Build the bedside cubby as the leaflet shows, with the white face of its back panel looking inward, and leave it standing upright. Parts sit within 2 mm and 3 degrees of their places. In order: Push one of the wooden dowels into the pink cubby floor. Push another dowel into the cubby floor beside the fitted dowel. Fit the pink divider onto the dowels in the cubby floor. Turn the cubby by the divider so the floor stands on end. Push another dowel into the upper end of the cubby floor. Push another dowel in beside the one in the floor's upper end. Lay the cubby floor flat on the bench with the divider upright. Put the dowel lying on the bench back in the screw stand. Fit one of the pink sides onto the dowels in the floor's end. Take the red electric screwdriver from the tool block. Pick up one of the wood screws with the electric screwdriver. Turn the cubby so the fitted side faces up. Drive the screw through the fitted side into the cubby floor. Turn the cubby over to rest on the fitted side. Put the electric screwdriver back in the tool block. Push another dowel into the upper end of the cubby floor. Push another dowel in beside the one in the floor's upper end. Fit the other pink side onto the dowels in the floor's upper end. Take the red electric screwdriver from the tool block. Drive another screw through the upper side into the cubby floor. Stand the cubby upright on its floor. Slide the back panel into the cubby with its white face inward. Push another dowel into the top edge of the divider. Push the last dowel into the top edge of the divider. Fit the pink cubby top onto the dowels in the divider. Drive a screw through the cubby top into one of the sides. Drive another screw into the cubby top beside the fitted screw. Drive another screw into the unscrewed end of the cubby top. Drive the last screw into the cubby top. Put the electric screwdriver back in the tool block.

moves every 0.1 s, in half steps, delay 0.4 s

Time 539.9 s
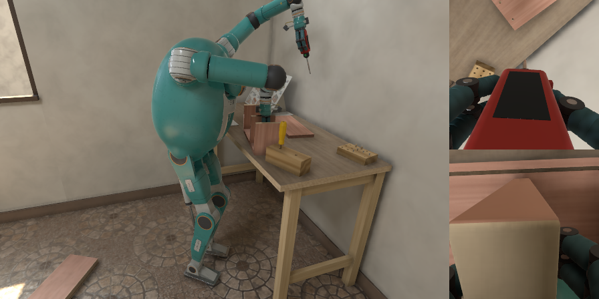C524 R547623579500600500510500400024t500478645i512519647m488519647e542543506 L599523619531595493548490587035t500525644i512473646m488474646e538494678

Ri500501500
R500484500
R500456500
R498434501
R498426501
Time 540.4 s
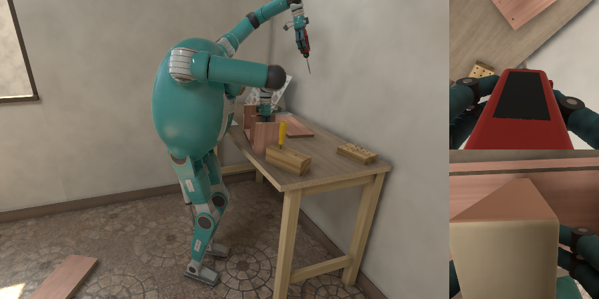C524 R547623579500600500510500400043t500469645i512529647m488530647e542543506 L599523619531595493548490587035t500525644i512473646m488474646e538494678

R500424500
R498422501
R496422495500502500500
R493422485500508500500
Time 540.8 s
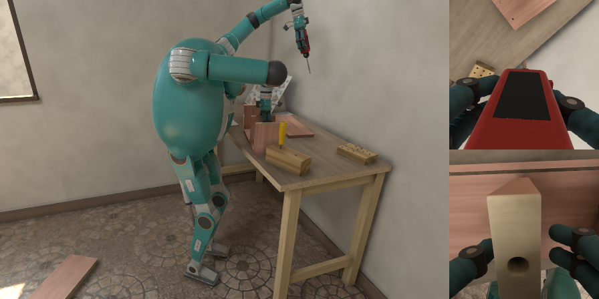C524 R547612579500600500510500400044t500469645i512530647m488530647e542536505 L599523619531595493548490587035t500525644i512473646m488474646e538494678

R491426478500512500500
R489434472500514500500
R489446472500514500500
R493458477500512500500
